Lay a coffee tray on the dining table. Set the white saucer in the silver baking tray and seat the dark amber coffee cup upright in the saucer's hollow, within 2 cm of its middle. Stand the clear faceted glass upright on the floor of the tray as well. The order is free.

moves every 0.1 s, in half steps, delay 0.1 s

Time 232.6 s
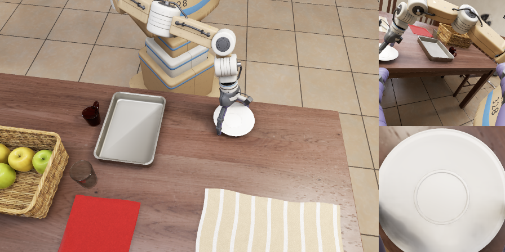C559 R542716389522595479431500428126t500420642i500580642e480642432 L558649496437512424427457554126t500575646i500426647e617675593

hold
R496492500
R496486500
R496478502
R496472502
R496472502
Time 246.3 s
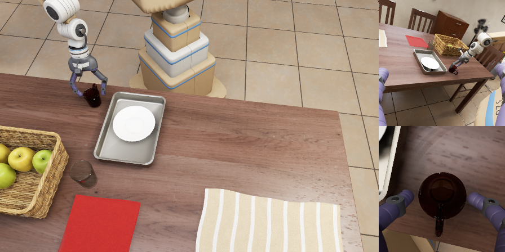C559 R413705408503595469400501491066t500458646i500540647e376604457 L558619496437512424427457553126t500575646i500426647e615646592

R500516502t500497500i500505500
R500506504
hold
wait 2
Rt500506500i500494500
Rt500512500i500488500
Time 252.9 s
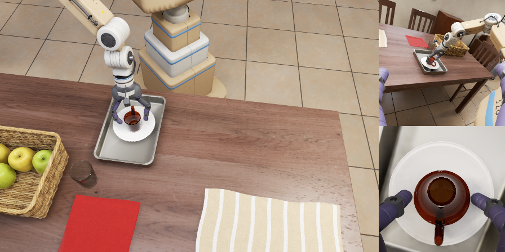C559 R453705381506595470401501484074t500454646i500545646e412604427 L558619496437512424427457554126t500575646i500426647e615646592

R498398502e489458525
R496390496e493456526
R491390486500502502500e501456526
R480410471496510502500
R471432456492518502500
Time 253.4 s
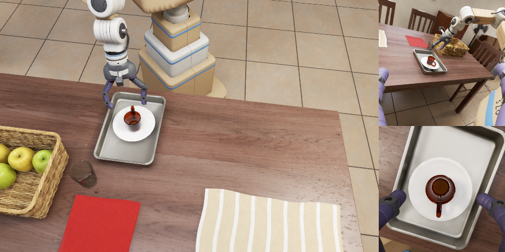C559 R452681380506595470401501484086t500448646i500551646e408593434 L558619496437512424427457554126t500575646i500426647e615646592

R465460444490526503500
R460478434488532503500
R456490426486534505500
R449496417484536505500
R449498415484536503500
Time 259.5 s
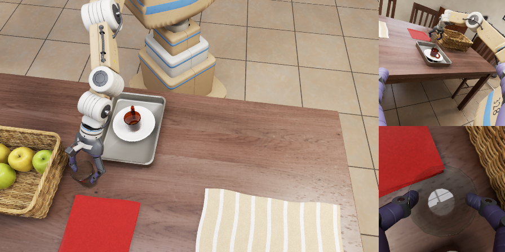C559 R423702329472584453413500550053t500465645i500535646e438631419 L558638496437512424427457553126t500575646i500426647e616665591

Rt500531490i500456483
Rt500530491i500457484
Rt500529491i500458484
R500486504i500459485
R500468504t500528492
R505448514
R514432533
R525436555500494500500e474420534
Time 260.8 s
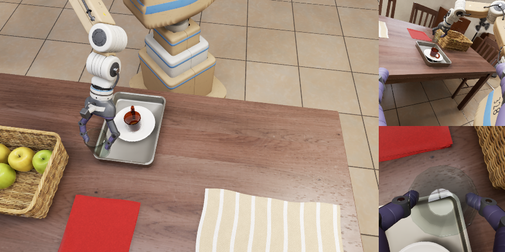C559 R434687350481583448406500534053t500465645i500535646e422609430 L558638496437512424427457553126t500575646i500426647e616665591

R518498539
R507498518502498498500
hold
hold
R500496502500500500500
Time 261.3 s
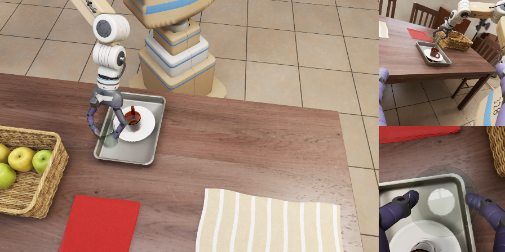C559 R438687357484584448405501530053t500465645i500535646e417607433 L558638496437512424427457553126t500575646i500426647e616665591

R500508502
R500532502
R498546500
R498548500
R500538502
R500528504
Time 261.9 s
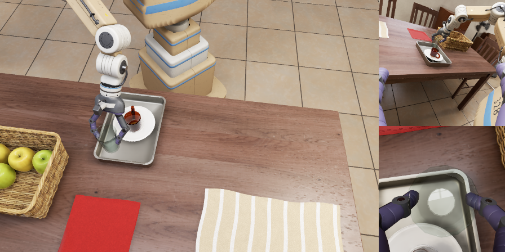C559 R438696356484584448405500530053t500465645i500535646e418611430 L558638496437512423427457553126t500575646i500426647e616665591

R500516504
R498508504
R498502502
hold
hold
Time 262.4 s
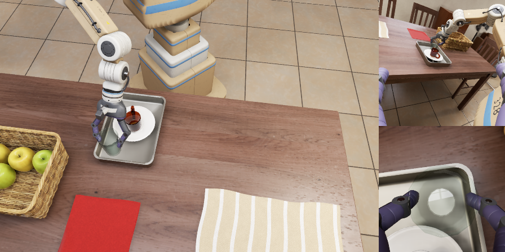C559 R438702357484584448405500530053t500465645i500535646e419613428 L558638496437512424427457553126t500575646i500426647e616665591

Rt500515497i500478495
Rt500499500i500499500
Rt500498500i500502500
Rt500496500i500503500
Rt500491500i500509500
Rt500489500i500512500
Rt500493500i500508500
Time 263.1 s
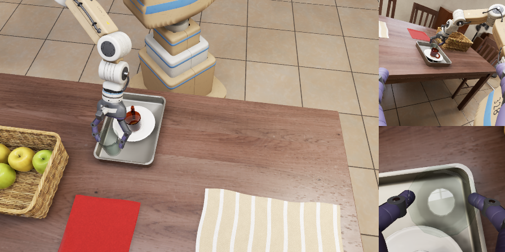C559 R438702357484584448404500530068t500457645i500542646e419613428 L558638496437512424427457553126t500575646i500426647e616665591

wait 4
Rt500500501
hold
hold
hold
R500472502
R500442502
R500412504
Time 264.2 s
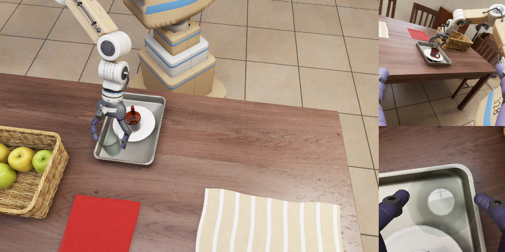C559 R438700356484584448404500530078t500452646i500547646e418612429 L558638496437512424427457553126t500575646i500426647e616665591

R497396510500500502500e491466527
R490394529500498502500e474470534
R479410549500496500500
R468434574500494500500
R461464588500492502500
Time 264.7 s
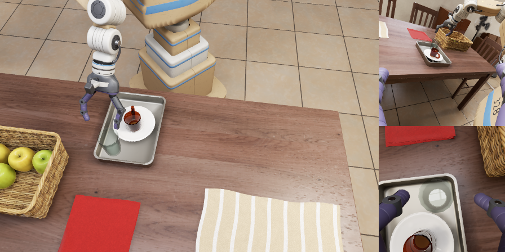C559 R436675362485584447404500528079t500452646i500547646e411603439 L558638496437512424427457553126t500575646i500426647e616665591

R462486580502494502500e441494547
R471496562502496502500e462492540
R484500537e483492523
Re498496506
R498498502502500500500
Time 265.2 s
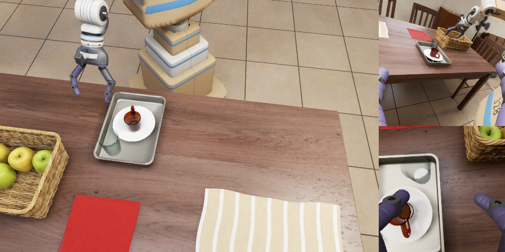C559 R428670379487583446403500522079t500452646i500547646e397601451 L558638496437512424427457553126t500575646i500426647e616665591

hold
hold
hold
hold
hold
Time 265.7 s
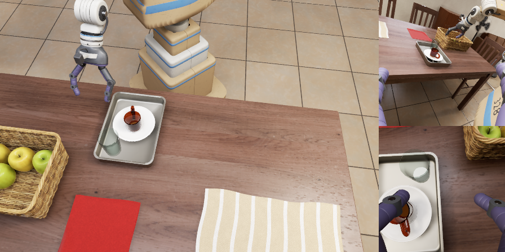C559 R428670380487584447403500522079t500452646i500547646e397601451 L558638496437512424427457553126t500575646i500426647e616665591

hold
hold
hold
hold
hold
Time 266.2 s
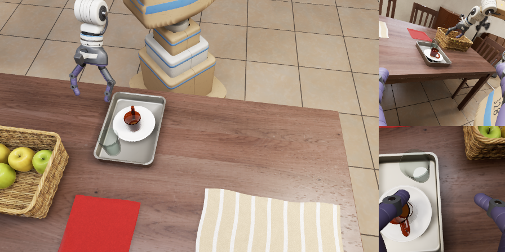C559 R428670380487584447403500522079t500452646i500547646e397601451 L558638496437512424427457553126t500575646i500426647e616665591

done
